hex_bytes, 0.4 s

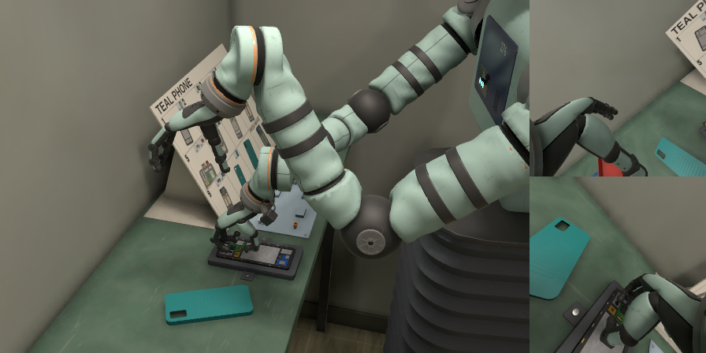R -45 673 851, 14 99 -4, -96 15 25, 17, tips 14 18 90, 14 59 94, 6 37 62. L -104 411 728, 0 100 0, 99 0 -11, 81, tips 13 10 103, 18 -89 104, 3 -90 105. Base. Camera 695, 1 51 86, 100 -1 0

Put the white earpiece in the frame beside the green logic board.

47E79F68D6D27F8826DC380784B8028197777B48008008008027F9802800800800000800800800800800800800800800800800800
